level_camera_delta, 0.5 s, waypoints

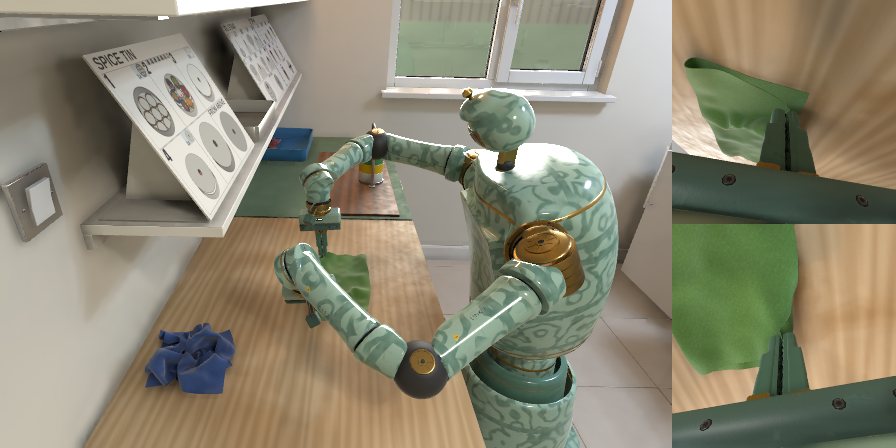R -26 636 1032, 8 99 -6, -100 8 2, 2. L -29 637 789, 17 85 49, -99 14 10, 2. Base. Camera 676, 1 47 88, 100 -2 0

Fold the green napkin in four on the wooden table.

R529456512482500501501 L527453499479499504501 B500500500
